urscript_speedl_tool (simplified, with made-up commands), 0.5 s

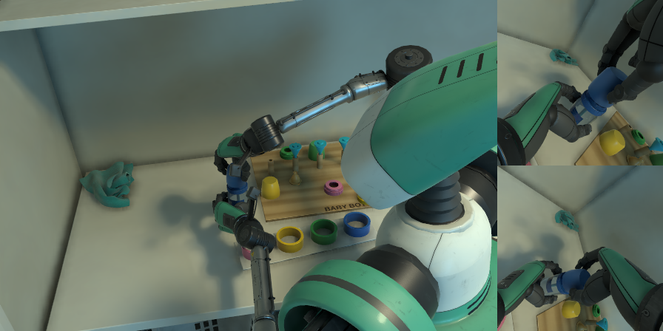R -81 715 991, 4 95 31, -82 -14 55, 39, tips 15 19 124, 24 72 125, 6 74 125, -10 42 56, -22 42 51. L -80 811 1002, 25 33 91, 96 0 -27, 46, tips 15 -16 124, 24 -76 125, 6 -76 126, -10 -43 56, -22 -42 51. Base. Camera 883, -4 57 82, 100 6 0

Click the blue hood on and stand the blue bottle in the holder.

right: speedl(in_tool([-0.006, 0.008, 0.014, 0.03, 0.03, 0.00]), a=5)
right: rq_move(190)
right: set_thumb([0.000, 0.000, 0.000])
right: set_index([0.000, 0.000, 0.000])
right: set_middle([0.000, 0.000, 0.000])
right: set_ring([0.000, 0.000, 0.000])
right: set_little([0.000, 0.000, 0.000])
left: speedl(in_tool([0.000, 0.000, 0.000, 0.00, 0.00, 0.00]), a=5)
left: rq_move(173)
left: set_thumb([0.000, 0.000, 0.000])
left: set_index([0.000, 0.000, 0.000])
left: set_middle([0.000, 0.000, 0.000])
left: set_ring([0.000, 0.000, 0.000])
left: set_little([0.000, 0.000, 0.000])
set_base([0.000, 0.000, 0.000])
